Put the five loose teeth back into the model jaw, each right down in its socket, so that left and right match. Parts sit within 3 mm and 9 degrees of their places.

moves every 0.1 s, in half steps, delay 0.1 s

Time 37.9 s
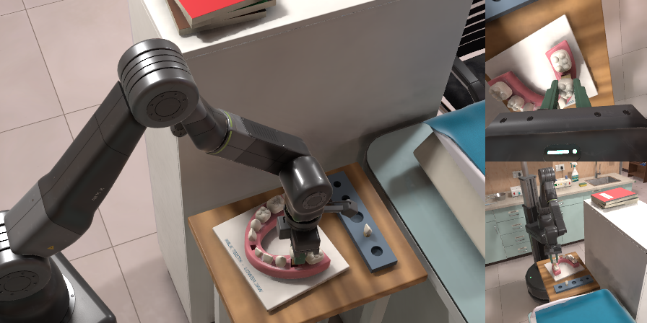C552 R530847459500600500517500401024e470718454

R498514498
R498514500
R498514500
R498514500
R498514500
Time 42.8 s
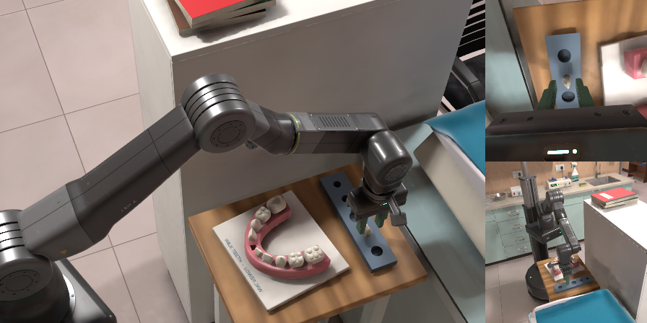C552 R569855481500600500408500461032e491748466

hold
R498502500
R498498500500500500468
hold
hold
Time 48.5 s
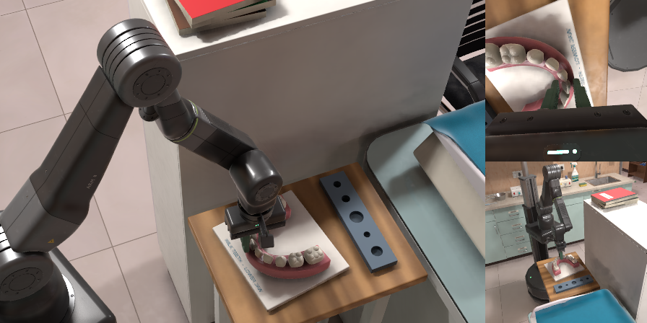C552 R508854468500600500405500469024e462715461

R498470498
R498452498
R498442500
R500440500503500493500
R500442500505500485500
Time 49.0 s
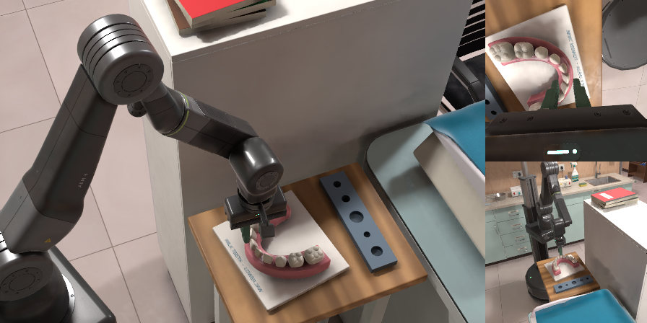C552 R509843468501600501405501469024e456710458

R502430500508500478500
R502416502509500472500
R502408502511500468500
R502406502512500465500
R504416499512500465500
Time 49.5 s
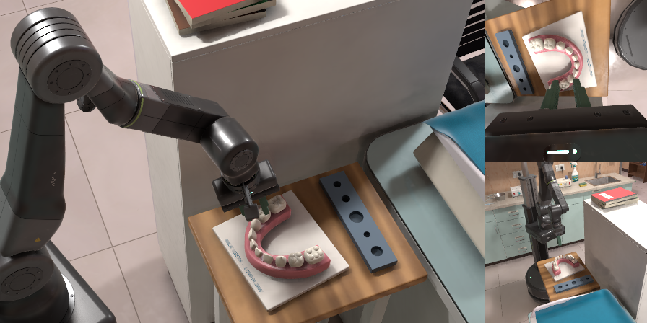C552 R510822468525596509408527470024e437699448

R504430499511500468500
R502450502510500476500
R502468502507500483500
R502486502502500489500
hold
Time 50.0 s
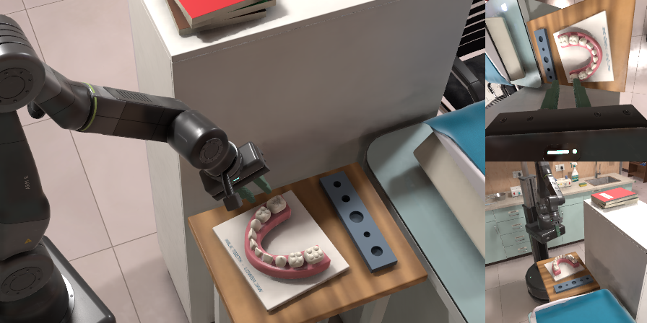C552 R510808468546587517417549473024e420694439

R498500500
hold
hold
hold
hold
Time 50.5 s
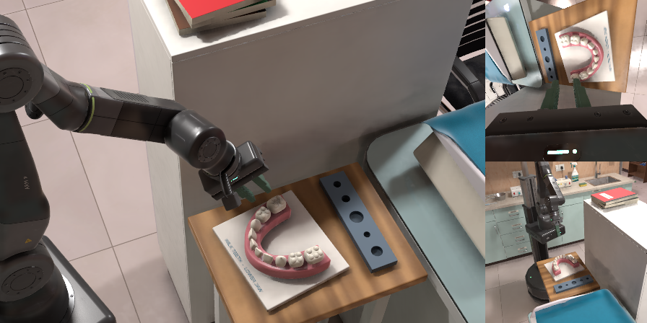C552 R510808469547587517418550473024e419693438

hold
hold
hold
hold
hold
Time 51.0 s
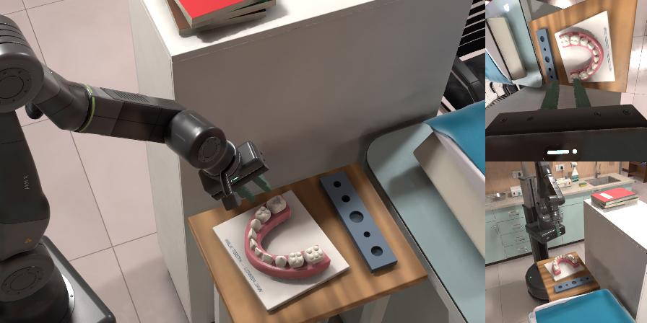C552 R510808468547587517418550473024e419693438

done
